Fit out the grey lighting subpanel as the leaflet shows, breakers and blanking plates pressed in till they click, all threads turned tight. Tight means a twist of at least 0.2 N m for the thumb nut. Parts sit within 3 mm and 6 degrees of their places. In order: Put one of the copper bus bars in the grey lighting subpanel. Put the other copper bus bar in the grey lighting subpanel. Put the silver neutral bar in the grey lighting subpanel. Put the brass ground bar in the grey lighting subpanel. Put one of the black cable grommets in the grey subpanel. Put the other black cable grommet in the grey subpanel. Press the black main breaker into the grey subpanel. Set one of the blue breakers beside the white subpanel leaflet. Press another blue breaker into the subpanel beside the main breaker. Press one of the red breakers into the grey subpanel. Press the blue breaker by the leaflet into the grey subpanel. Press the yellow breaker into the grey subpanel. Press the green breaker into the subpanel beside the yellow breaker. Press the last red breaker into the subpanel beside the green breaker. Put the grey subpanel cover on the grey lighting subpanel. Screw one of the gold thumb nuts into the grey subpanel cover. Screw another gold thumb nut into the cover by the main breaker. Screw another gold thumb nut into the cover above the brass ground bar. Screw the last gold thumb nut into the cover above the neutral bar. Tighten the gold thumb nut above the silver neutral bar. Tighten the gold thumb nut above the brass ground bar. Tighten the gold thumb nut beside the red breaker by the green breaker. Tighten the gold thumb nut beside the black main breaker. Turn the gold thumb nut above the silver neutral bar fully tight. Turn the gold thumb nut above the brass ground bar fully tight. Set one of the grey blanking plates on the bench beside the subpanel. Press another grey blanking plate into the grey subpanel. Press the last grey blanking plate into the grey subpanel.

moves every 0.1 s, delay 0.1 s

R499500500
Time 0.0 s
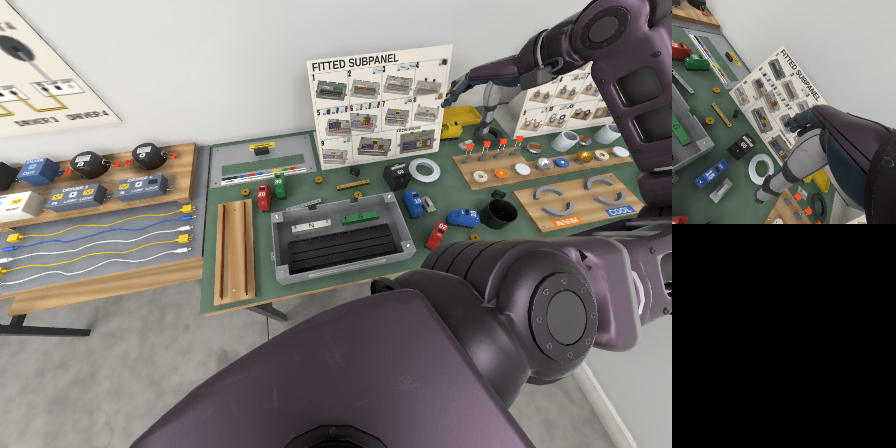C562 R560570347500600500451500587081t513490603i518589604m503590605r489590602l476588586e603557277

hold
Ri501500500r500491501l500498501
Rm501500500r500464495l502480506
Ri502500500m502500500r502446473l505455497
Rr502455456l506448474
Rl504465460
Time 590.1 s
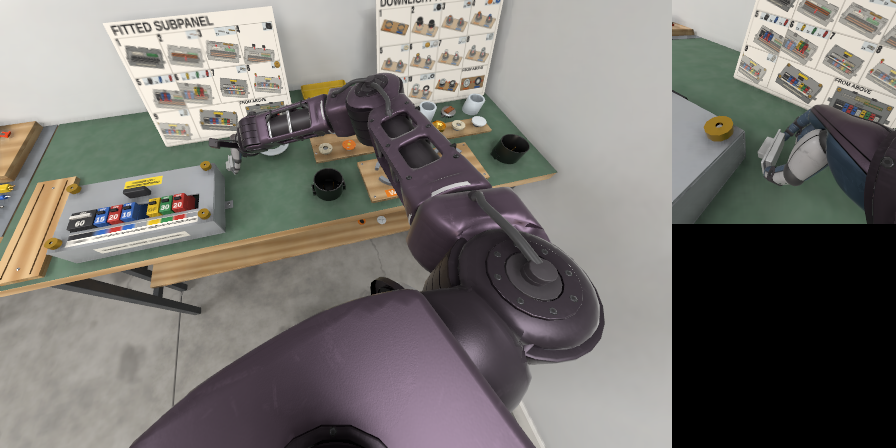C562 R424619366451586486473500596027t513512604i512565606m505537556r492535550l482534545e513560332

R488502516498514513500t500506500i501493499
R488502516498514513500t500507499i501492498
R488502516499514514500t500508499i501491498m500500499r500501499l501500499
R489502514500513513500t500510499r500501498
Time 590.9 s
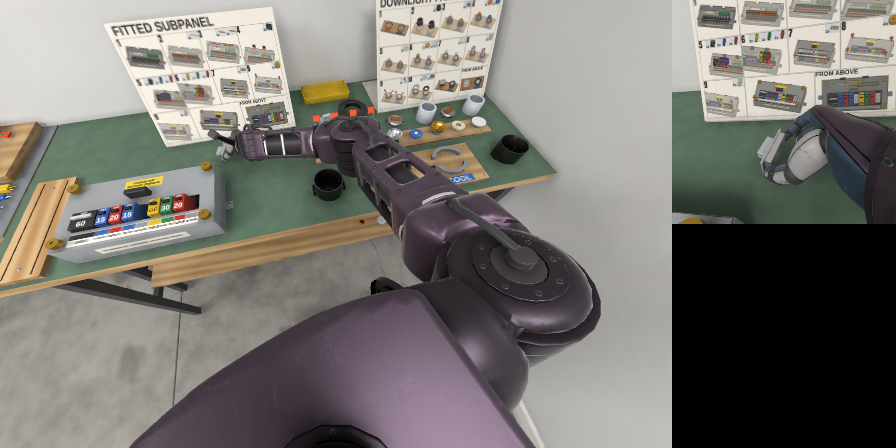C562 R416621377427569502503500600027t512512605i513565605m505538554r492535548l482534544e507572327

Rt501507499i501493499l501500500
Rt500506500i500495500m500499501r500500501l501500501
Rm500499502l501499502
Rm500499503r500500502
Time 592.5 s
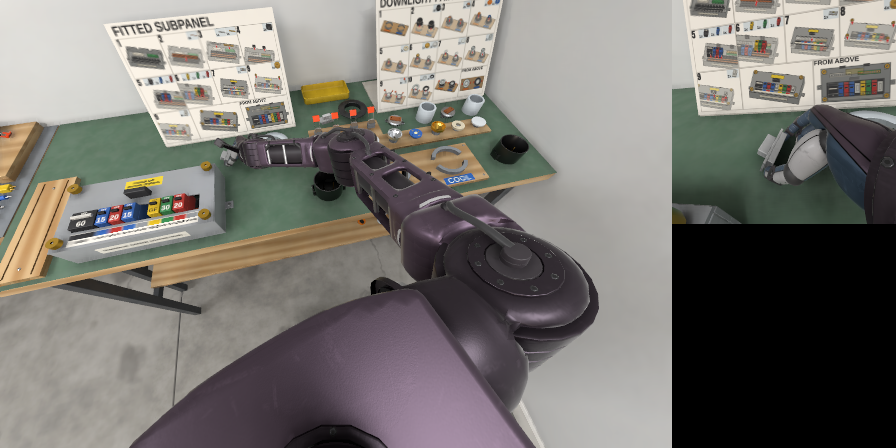C562 R417627377427568502503500600026t512512604i513564606m505538555r492535549l482534544e506576326

R502502499t501510499i501491498
R502501499t500498501i500505501m500500506r500499504l500499504
R502500498
R501500498t498495501m500500505
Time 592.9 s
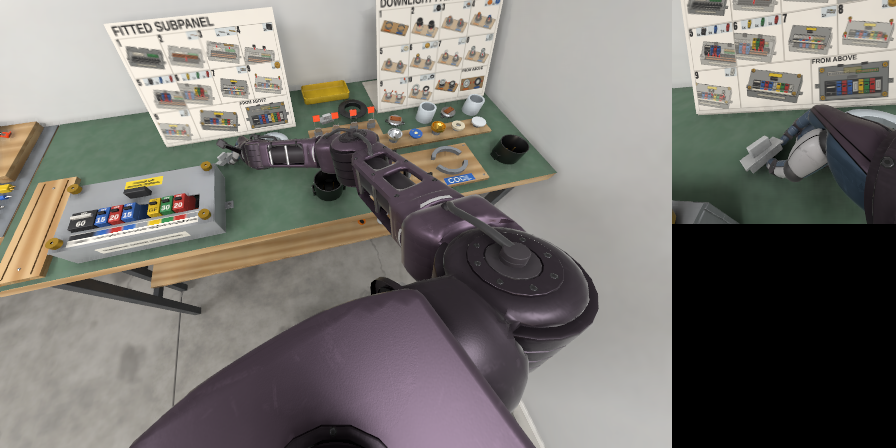C562 R418627377427568502503500600017t514519604i513559605m505537558r492535551l482534546e507577326

Rt498496500i499504500m500499504
R499499499t498497500i499503500r500500502l500500501
Rt498497500i499503500l500500501
R500500499t498494500i499506500
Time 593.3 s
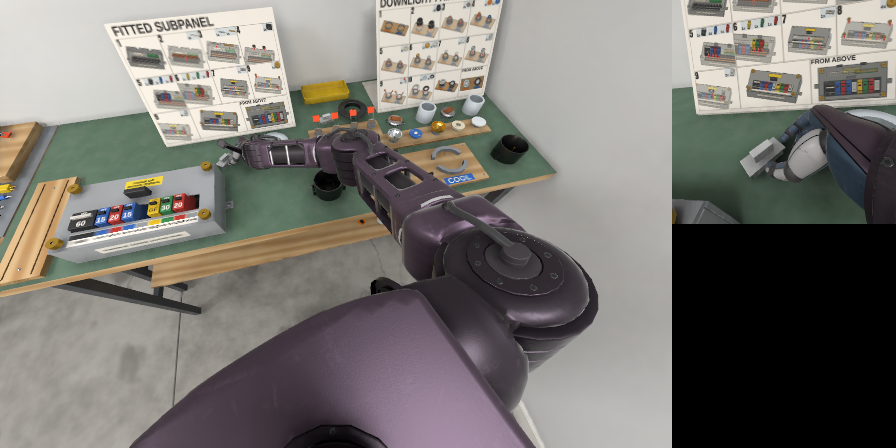C562 R418627377427568502503500600021t513516604i513563605m505536562r492534553l481533548e507577326

R500500498t499494500i500506500r500499502l501499502
R501500498
R501499497t498496500l501500501
R502497497
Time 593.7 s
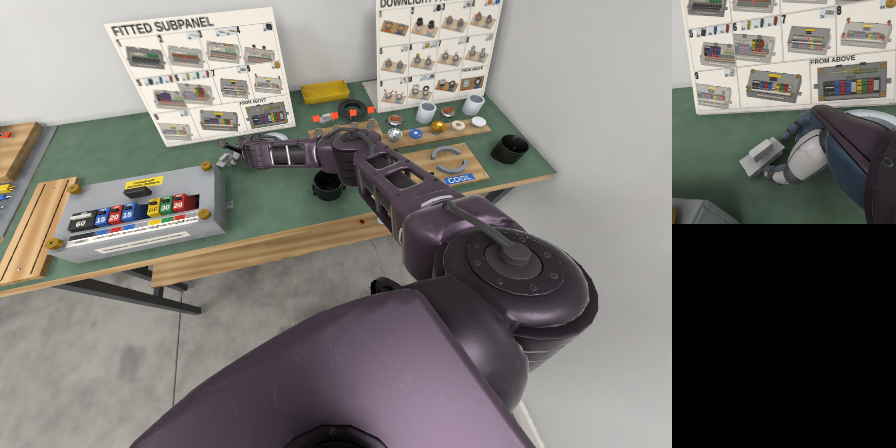C562 R418627377427568502503500600029t513511604i513568605m505536562r492534555l482532550e508577326

R503491497t499502500i500499500
R504484497t501509499i501493499m500500499r500500499l500500499
R503479497t502512499i501491499m500500497r500500497l500500498
R502479497t501501500i500499500m500500499r500500499l500500499
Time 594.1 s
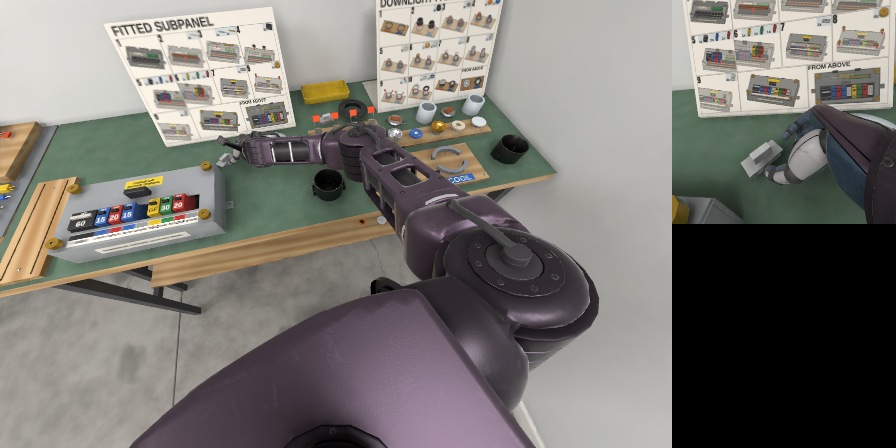C562 R420622376427568502503500600021t513517604i513563605m505537561r492533554l482533549e511574328

R501487498m500500501r500500501l500500501
R500494499
hold
hold
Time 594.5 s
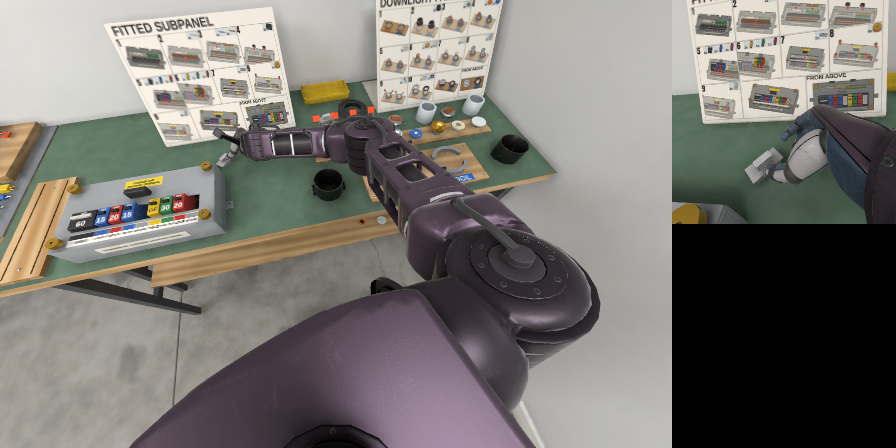C562 R420619376427568502503500600025t513513604i513565605m505536562r492533555l482533550e513573329

Rt500499500
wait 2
R500493498
R501483499
R513478501500496498500e516480510
R529480502500491495500e531473513
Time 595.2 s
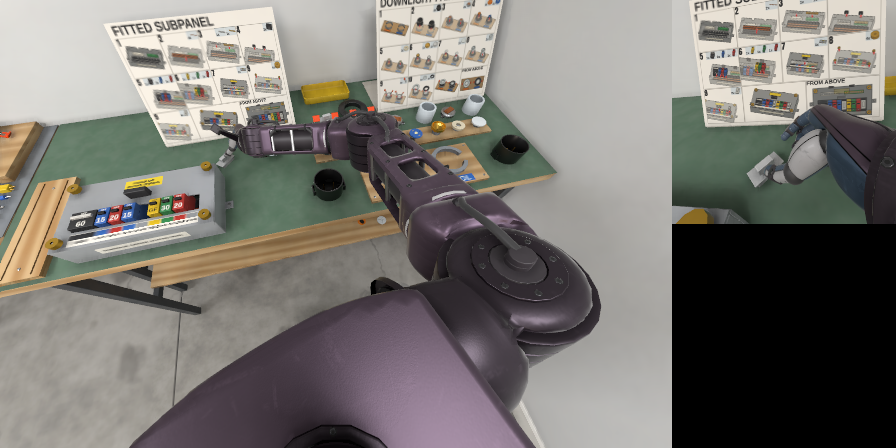C562 R422614376428569501501500600026t513513604i513565605m505536562r492533555l482533550e516569331

R545486504501487493500e544471512
R553490505501484492500e547469509
R555494505501483491500e542466506
R553495504501483491500
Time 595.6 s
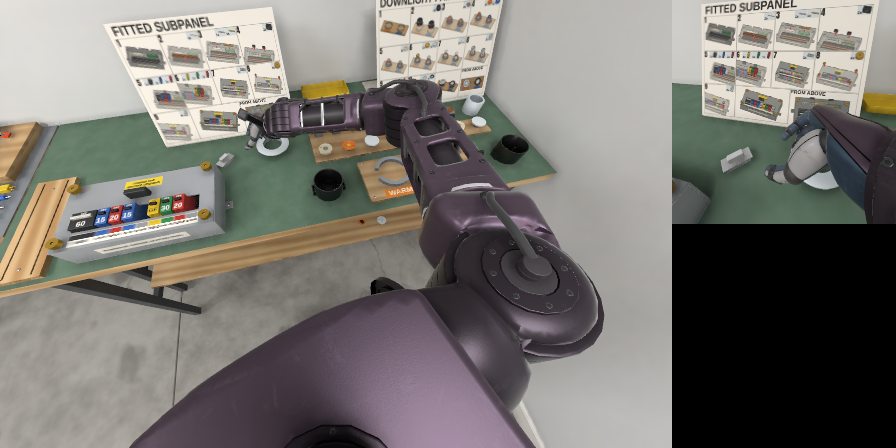C562 R441610378436576489482499598026t513513604i513565605m505536562r492533555l482533550e532557334

R545495503501485492500
R536496503502489494500
R522497501501493496500
hold
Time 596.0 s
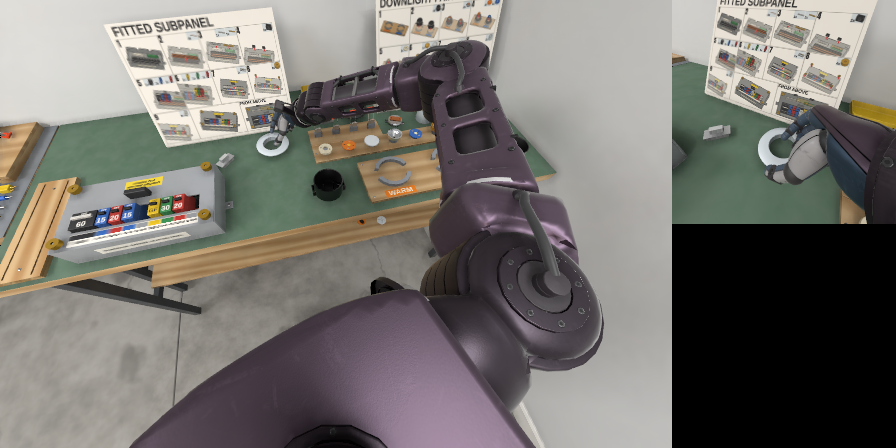C562 R456609379445582481466500594026t513513604i513565605m505536562r492533555l482533550e541547334

hold
hold
R500499499
hold
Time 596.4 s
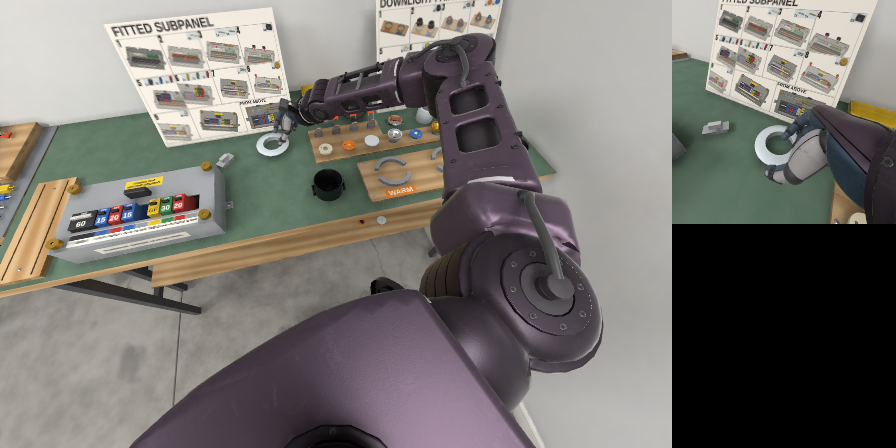C562 R457609379446582480465500594026t513513604i513565605m505536562r492533555l482533550e541546334

hold
B500499502
B500494510
B501485524
